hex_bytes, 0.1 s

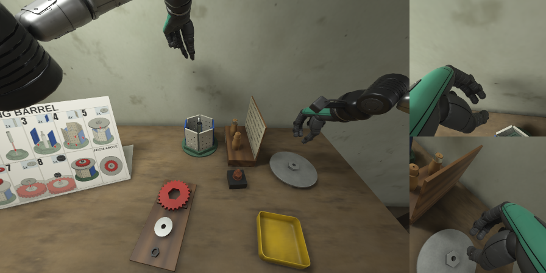R 315 325 375, 1 100 0, -9 0 100, 17, tips 15 31 124, 24 63 126, 7 63 125, -10 40 66, -22 39 60. L -50 128 569, 21 97 14, 46 3 -89, 18, tips 15 -30 125, 24 -63 125, 6 -63 126, -10 -41 66, -21 -39 59. Base. Head 0 36. Camera 495, 0 66 76, 100 0 0

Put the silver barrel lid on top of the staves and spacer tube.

7AC7DE902801804814D1F800800800800800800800800800800800800800800800800800800800800800CFF800800800800800800800800800800800800800800800800800800800800
